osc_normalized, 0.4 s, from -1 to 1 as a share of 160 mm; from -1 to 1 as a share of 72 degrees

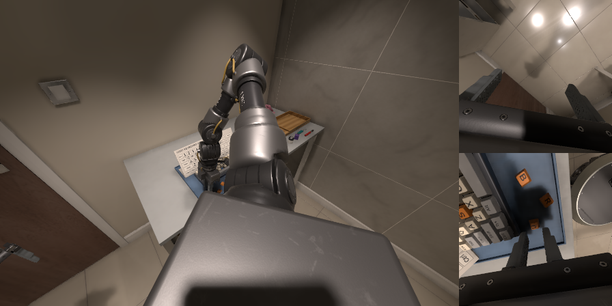R 295 -488 44, 8 10 -99, -80 60 0, 25. L 642 -8 118, 0 0 -100, 0 100 0, 110. Head -74 39. Camera 74 -83 617, 22 -74 -63, -96 -28 0

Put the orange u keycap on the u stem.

[-0.001, 0.004, -0.006, 0.005, 0.002, -0.001, 0.55, 0.000, 0.001, 0.000, 0.000, 0.000, 0.000, -1.00, 0.000, 0.000]
